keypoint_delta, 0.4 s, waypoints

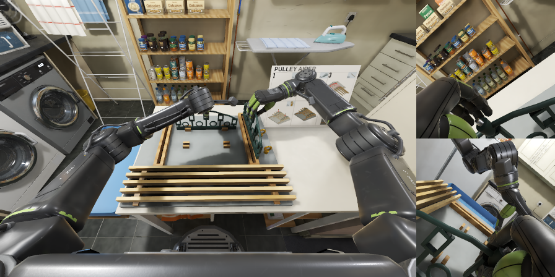R 186 389 448, -43 90 -9, -89 -44 -14, 0, tips 15 43 123, 20 51 124, 4 49 124, -12 48 122, -28 49 109. L -8 406 505, -1 96 27, 1 27 -96, 34, tips 15 -22 124, 21 -71 125, 4 -71 126, -12 -72 122, -27 -74 109. Base. Head 0 50. Camera 545, 0 77 64, 100 0 0

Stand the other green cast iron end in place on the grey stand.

R501499501502502500494498499t497512495i500494497m500497498r500501500l501499499 L500526500500496511500502488t500494500i500507500m500509499r500509500l500508500 B500500500
